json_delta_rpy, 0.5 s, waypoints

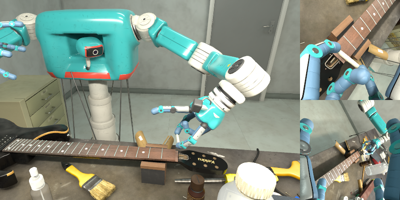R 462 -33 324, -38 86 -33, 90 44 9, 126, tips 0 -73 123, 72 0 123, 0 72 123, -72 0 123. L 534 422 127, 6 -65 -76, 6 -76 65, 66, tips 0 97 106, 28 0 124, 0 17 79, -27 0 123. Camera 967 401 430, -90 -11 -42, -12 99 -1

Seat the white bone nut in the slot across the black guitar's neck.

{"right": {"position": {"x": -0.2, "y": -0.1, "z": 0.1}}, "left": {"position": {"x": 8.9, "y": 21.4, "z": -22.6}, "rotation": {"roll": 0.7, "pitch": -0.1, "yaw": -4.8}, "thumb": {"thumb_x": 0.0, "thumb_y": 1.1, "thumb_z": -1.1}, "index": {"index_x": -0.4, "index_y": 0.0, "index_z": -0.4}, "middle": {"middle_x": 0.0, "middle_y": -0.1, "middle_z": -0.1}, "ring": {"ring_x": 0.0, "ring_y": 0.0, "ring_z": -0.4}}}
